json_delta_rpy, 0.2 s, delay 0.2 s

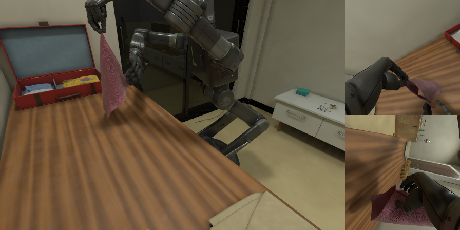R 516 91 162, 73 42 -54, -50 87 0, 36, tips 15 21 124, 21 73 125, 4 72 125, -12 73 122, -27 75 109. L 596 126 391, 0 0 -100, -90 -43 0, 0, tips 11 -37 126, 24 -48 125, 7 -54 127, -10 -43 56, -22 -42 51. Base. Camera 577 960 471, -27 -82 -51, -95 31 0

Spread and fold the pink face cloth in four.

{"right": {"position": {"x": 0.8, "y": 1.9, "z": 0.0}, "grip": 0.28, "thumb": {"thumb_x": 0.0, "thumb_y": 5.0, "thumb_z": 0.0}, "index": {"index_x": 0.0, "index_y": -3.9, "index_z": 0.0}, "middle": {"middle_x": 0.0, "middle_y": -5.0, "middle_z": -0.1}, "ring": {"ring_x": 0.6, "ring_y": -6.6, "ring_z": -0.5}, "little": {"little_x": 0.4, "little_y": -4.7, "little_z": -0.6}}}
